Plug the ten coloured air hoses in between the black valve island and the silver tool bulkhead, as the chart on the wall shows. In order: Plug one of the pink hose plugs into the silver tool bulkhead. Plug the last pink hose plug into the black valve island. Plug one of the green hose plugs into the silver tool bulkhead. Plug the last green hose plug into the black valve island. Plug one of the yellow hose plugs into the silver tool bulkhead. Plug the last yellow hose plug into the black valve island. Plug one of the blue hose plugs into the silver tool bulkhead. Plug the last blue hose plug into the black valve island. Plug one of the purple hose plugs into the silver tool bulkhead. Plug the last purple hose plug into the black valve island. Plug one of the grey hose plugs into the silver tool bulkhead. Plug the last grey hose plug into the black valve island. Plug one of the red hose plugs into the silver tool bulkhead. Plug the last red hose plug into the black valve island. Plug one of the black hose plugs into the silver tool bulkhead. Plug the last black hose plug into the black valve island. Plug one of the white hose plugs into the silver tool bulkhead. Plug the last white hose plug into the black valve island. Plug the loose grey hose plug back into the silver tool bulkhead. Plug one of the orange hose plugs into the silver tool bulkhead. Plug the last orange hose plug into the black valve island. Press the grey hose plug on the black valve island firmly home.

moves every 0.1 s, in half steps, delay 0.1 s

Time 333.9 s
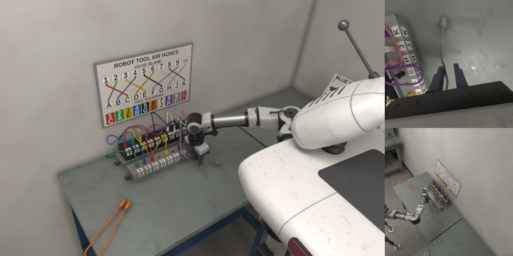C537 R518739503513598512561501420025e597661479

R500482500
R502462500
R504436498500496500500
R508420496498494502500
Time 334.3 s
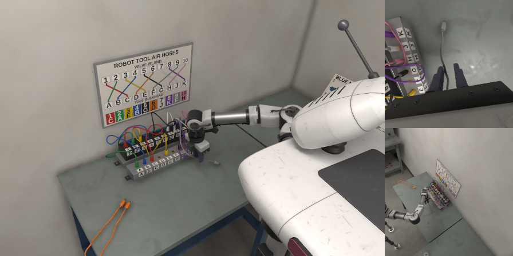C537 R518734503513599512561502421025e597659478

R516412491496488504500
R521416489494484506500e537482484
R519432489494484506500e538506492
R514454493494488504500e526512497
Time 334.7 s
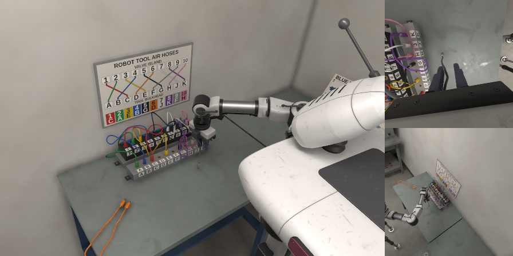C537 R521716501508599510568502427025e603653474

R508478496
hold
hold
hold
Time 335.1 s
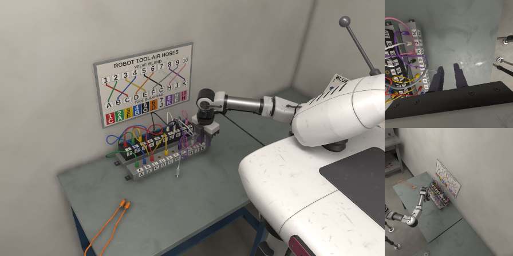C537 R523711500507599508571501429025e607654474

hold
hold
hold
hold
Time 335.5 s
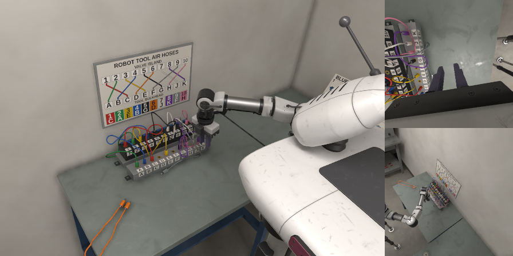C537 R523711501507599508571501429025e607654474

hold
R480508499498502502500
R454520499494506506500
R424532498491510511500
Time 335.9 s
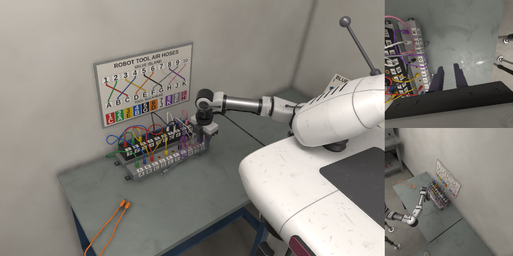C537 R520712500506600507570501428025e606654474

R404542497487512515500
R392554498485514519500
R394564502485514519500
R404574505487512519500
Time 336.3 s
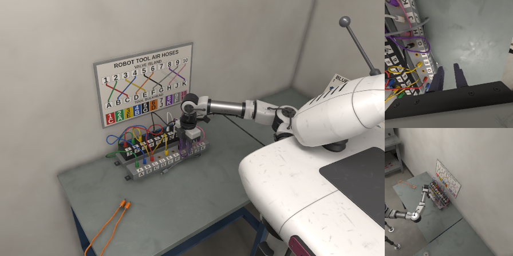C537 R500722500495600497563501422025e593662480

R416580509489508517500
R438570507493506514500
R456550506495504510500
R478524503
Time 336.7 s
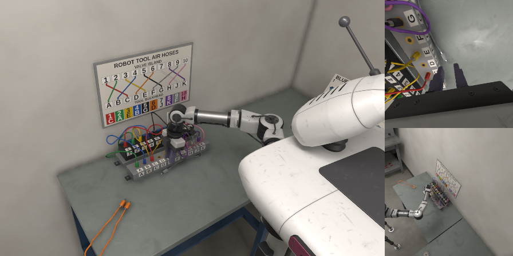C537 R484737501485598490558501419025e582674484

R492508500500502504500
R500500502500502502500
hold
hold
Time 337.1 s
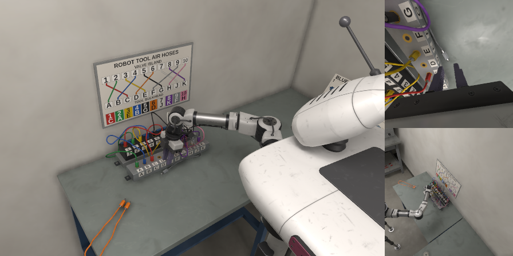C537 R482739501483598489557501418025e580677485

R492510494489500517500e520540501
R481524489480500531500
R479538489474500538500
R479544491474500538500
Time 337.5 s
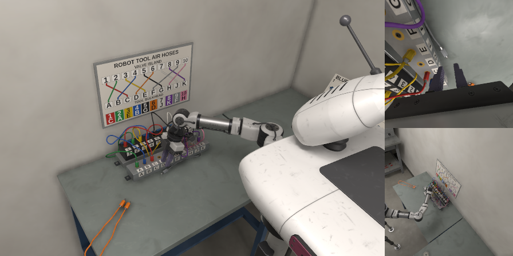C537 R480742500469593480557501418025e584684484

R488546495480500529500
R496540496489500517500
R500522500
R500508500
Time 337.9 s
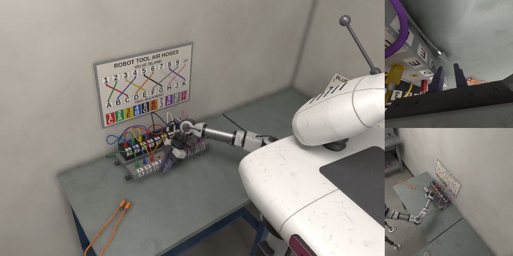C537 R478751499454583469557500418025e588699482

hold
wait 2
R500504498
R500508500
R500512500
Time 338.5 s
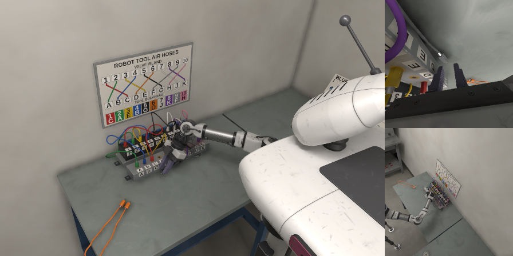C537 R478751499454583469557501418025e588700482

R500512500
R500512500
R500512500
R500512500
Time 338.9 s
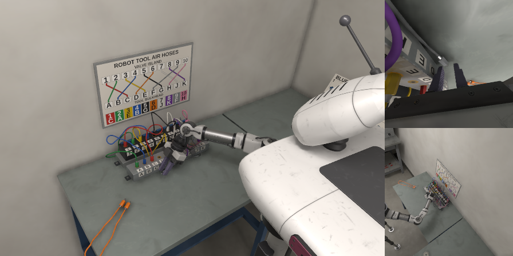C537 R478754499454583469557500418025e588701482

R500512500
R500510500
hold
hold
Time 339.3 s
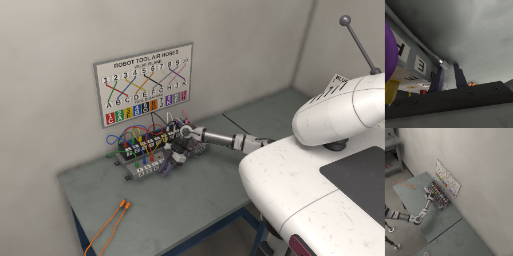C537 R478756499454583469557501418025e588702481

R500498500500500500497
R502500498
R502500496
hold
R500500500500500500497
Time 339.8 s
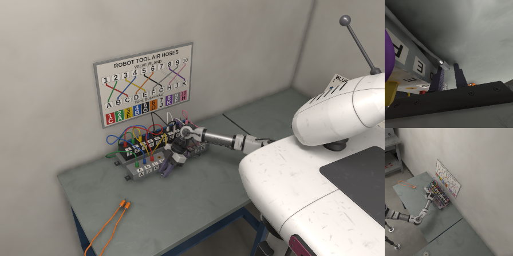C537 R478756498454583469557501418022e588702481

R500500500
R500500500500500500497
hold
R500500500500500500497
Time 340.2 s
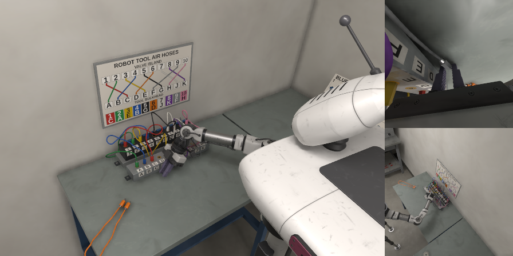C537 R478756498454583469557501418016e588702481

hold
R500500500500500500497
hold
R502500498500500500497
R507500488
R513498477
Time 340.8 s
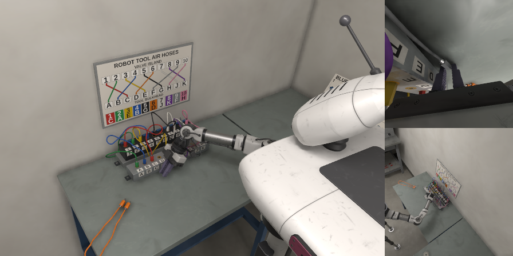C537 R478756498454583469557501418015e589702481

R516498471
R517500473
R509502481
hold
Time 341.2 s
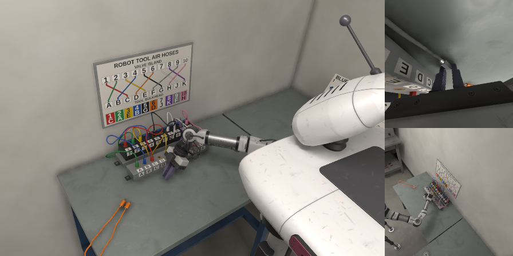C537 R481756493454583469557501418015e593702480

hold
hold
R500498500500500500507
hold
hold
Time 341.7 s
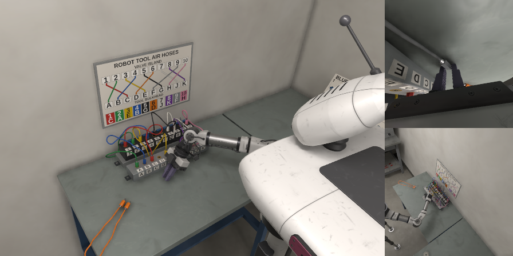C537 R481756492454583469557501418015e594703480

hold
hold
hold
hold
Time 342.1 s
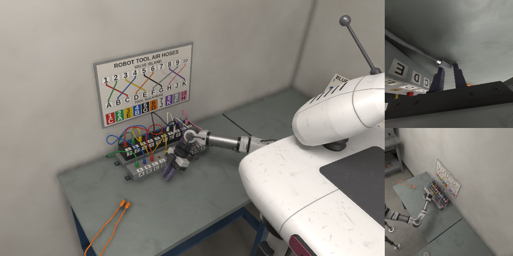C537 R482756492454583469557501418022e594702480

hold
R504500506500484500500
R509500512500468500500
R513500517498462500500
R513502517498464500500
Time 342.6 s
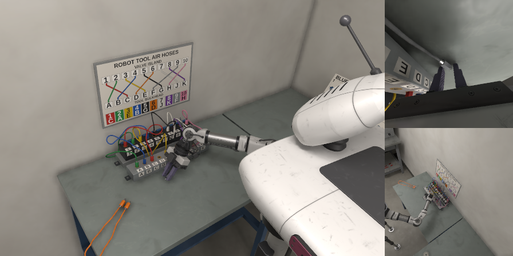C537 R482756493458583464566501424022e591702481

R511500517500470500500
R509500516502478500500
R507500512
R502500504500496500500
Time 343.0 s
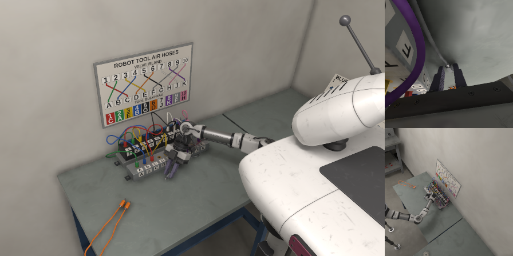C537 R485756497466583456580501441022e585702482

hold
hold
R502500500500500500478
hold
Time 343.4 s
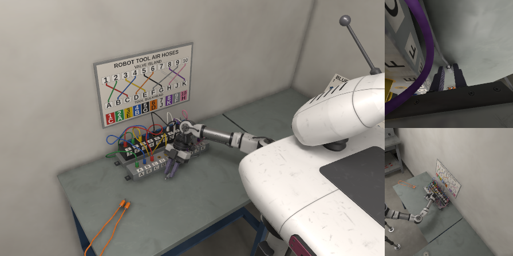C537 R485756497467583455582501442022e585702482

hold
hold
hold
hold
